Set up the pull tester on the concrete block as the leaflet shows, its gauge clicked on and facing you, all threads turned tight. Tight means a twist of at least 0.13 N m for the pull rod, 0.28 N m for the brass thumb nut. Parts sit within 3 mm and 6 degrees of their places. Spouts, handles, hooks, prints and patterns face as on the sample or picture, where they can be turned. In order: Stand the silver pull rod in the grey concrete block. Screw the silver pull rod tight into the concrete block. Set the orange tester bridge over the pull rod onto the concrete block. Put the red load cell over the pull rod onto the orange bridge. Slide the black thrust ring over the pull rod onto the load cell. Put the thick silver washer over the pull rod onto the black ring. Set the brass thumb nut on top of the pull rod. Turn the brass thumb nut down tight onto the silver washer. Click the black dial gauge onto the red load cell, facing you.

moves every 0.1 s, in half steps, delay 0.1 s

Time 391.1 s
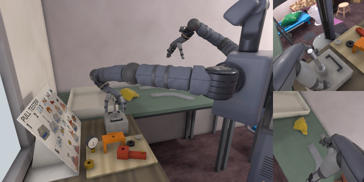C518 R566533534500600500429500571096t515488623i521606624m504606625r487607622l472604602e653514548 L471592459501594466400500496075t515498625i523408626m506408626r490460566l479461559e498534423

L511420483508460501500e472440410
L521430467510444502500
L533458453511438504500
L542488445511438504500e486488328
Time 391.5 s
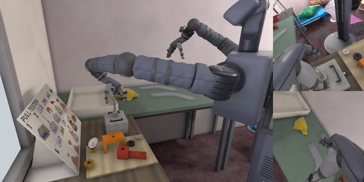C518 R566533534500600500429500571096t515488623i521606624m504606625r487607622l472604602e653514548 L475579453510596474408499461075t515498625i523408626m506408626r490459566l479461559e492522398

L544506446511438504500
L539516447511436506500
L534522444508436507500
L525524441508436507500
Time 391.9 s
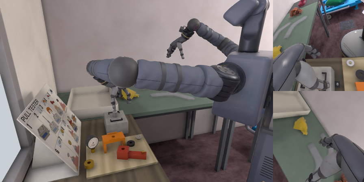C518 R566533534500600500429500571096t515488623i521606624m504606625r487607622l472604602e653515547 L484581442514598487435499424075t515498625i523408626m506408626r490459566l479461559e495525364

L514524439507436509500
L504524438507438509500
L494526438505438510500
L483526438502436511500
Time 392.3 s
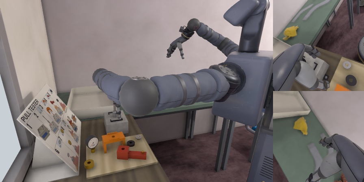C518 R566533534500600500429500571096t515488623i521606624m504606625r487607622l472604602e653515547 L485587429510599497476500403075t515498625i523408626m506408626r490459566l479461559e507535338

L472526438500436511500
L466528438500440511500
L466532442498446510500
L472534451497456507500e545528466
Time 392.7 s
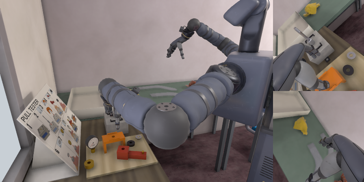C518 R566533534500600500429500571096t515488623i521606624m504606625r487607622l472604602e653515547 L478593416503600501521500402075t515498625i523408626m506408626r490459566l479461559e521544325

L480534467498472506500e529522481
L490532481499486504500
L495520492499494502500
hold
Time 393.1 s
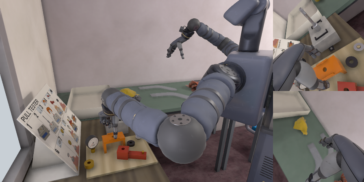C518 R566533534500600500429500571096t515488623i521606624m504606625r487607622l472604602e653514548 L475599411500600500534500406075t515498625i523408626m506408626r490459566l479461559e525547322

hold
L502500501i500499500m500501500
L502508501t500496500i500503500m500505500
L500516500
L500522500t500496500m500505500
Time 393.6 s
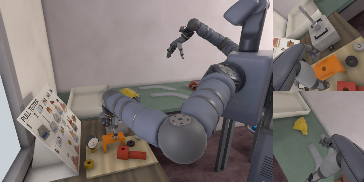C518 R566533534500600500429500571096t515488623i521606624m504606625r487607622l472604602e653514548 L475600411500600500534500406072t515497625i523409626m506411626r490459566l479461559e525547322

L500526500t500496500i500503500m500505500
L500522500t500496500i500503500m500505500
L500514500t500496500i500503500m500505500
L500508500t500496500i500503500m500505500
